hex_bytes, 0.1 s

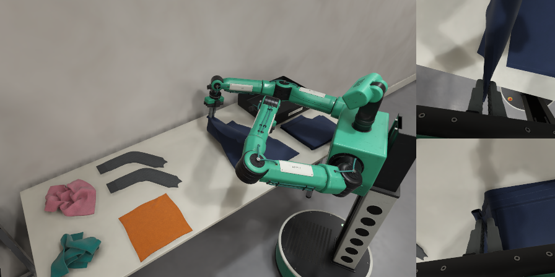R -11 1038 1427, -17 98 -12, 82 20 53, 6. L 220 947 1066, -18 98 -11, 81 21 54, 9. Base. Camera 2039, -2 65 76, 100 3 0

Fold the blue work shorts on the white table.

8037E2809800800800F0B7FE7E4805800800800F3D7ED7E5800
